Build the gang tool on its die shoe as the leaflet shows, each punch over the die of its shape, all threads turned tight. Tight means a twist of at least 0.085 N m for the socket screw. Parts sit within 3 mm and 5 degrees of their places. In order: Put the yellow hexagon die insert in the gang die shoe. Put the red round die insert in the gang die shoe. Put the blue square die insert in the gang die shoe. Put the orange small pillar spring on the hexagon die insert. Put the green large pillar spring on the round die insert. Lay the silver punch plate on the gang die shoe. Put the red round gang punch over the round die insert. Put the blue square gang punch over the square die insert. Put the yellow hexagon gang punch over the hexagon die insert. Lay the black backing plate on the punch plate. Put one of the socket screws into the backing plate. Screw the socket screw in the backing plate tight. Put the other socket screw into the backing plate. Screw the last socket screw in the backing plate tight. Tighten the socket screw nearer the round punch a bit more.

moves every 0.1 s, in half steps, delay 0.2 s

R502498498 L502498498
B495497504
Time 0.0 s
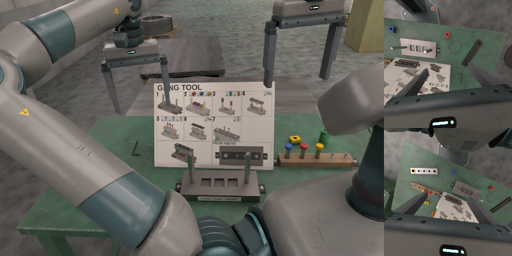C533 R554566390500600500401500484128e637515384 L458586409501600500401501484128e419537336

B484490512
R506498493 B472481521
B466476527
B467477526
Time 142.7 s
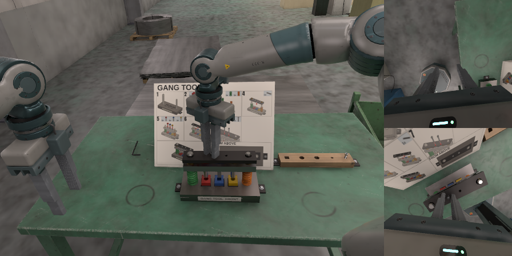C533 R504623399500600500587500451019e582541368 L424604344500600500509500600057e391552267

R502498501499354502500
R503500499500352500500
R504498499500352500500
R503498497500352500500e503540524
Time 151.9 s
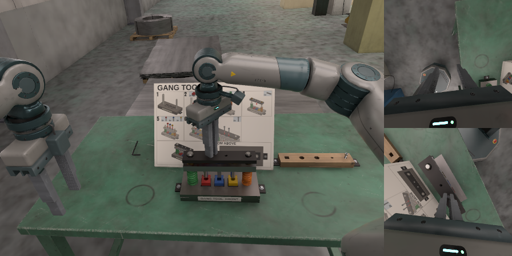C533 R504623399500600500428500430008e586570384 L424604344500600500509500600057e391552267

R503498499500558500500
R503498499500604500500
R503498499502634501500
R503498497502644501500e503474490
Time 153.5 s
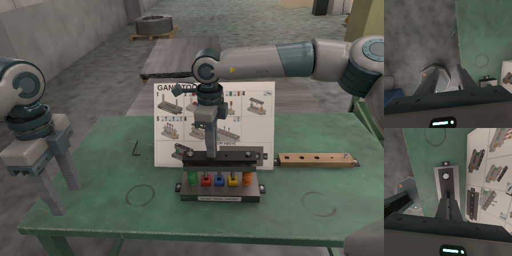C533 R504623398501600499553500585008e586552376 L424604344500600500509500600057e391552267

R499498502502646501500
R499498502502648501500e481458469
R499498502502648501500
R499498502503646499500
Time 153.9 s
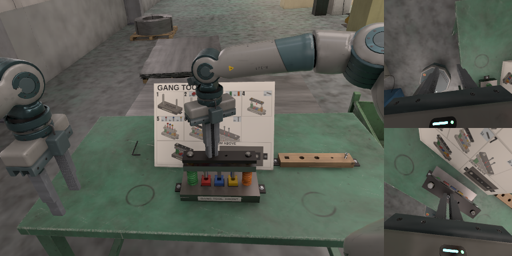C533 R504623398500600499599500514008e584545371 L424604344500600500509500600057e391552267

R501498503503646499500
R501498503503646499500
R501498503502646501500e467460458
R502498501503646499500
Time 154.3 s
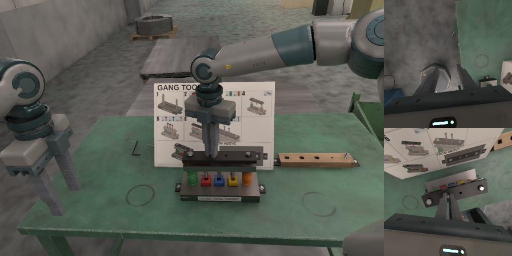C533 R504623398500600499574499433008e581538365 L424604344500600500509500600057e391552267

R502498501501648498500
R504498501501632498500
R504498501500588500500
R504498499502544501500
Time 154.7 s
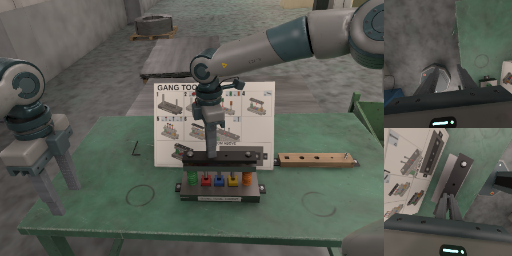C533 R504623398500600499498499400008e575531357 L424604344500600500509500600057e392552268

hold
hold
hold
R503498499500500500510
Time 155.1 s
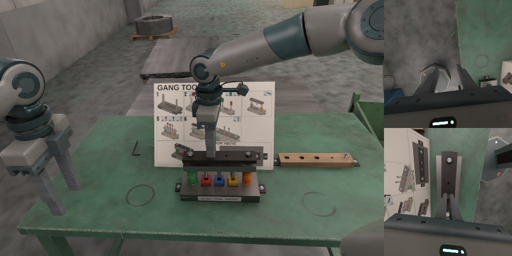C533 R504623399500600500479500402008e574530355 L424604344500600500509500600057e392552268

hold
R503498499500498500500
R503498499500464500500
R503498499500418500500
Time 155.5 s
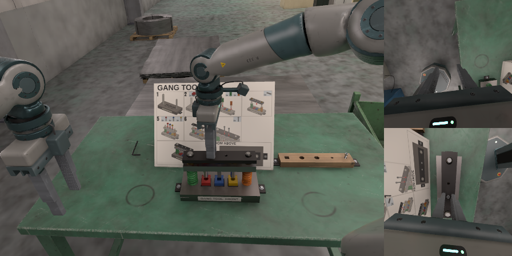C533 R504623399500600500479500402018e574530356 L424604344500600500509500600057e392552268

R503500499500378500500e533544555
R503500499500360500500e537556562
R503498499500354500500
R503498499502354501500
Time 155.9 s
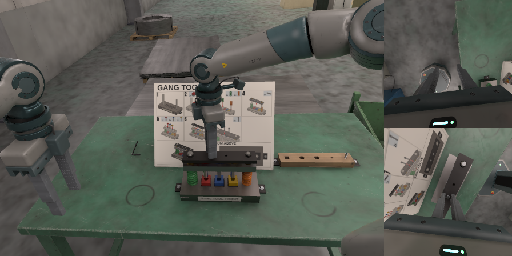C533 R504623398500600499538499407018e579535363 L424604344500600500509500600057e391552268

R503496499502354501500
R503498499500354500500
R503498499500354500500
R503500499500354500500
